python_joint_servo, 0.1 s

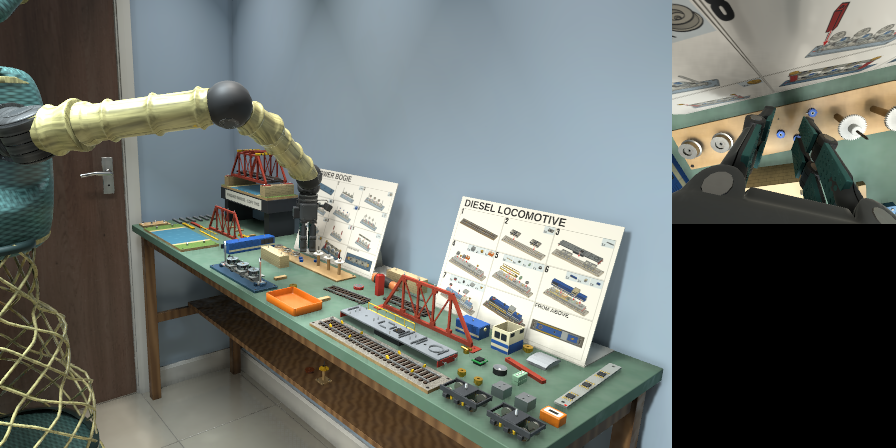R joints 113 58 39 85 107 61 -119, 769 -559 56, 0 1 -100, -70 -72 0, 34. Torso joints 675. Base. Camera -559 -1681 529, 78 59 -22, 61 -79 3
arm.servo_j([1.974, 1.010, 0.678, 1.480, 1.871, 1.063, -2.074])
arm.gripper.move(0.034)
torso.move(0.675)
base.move(0.000, 0.000, 0.000)

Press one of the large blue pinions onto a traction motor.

base.move(0.000, 0.000, -0.001)
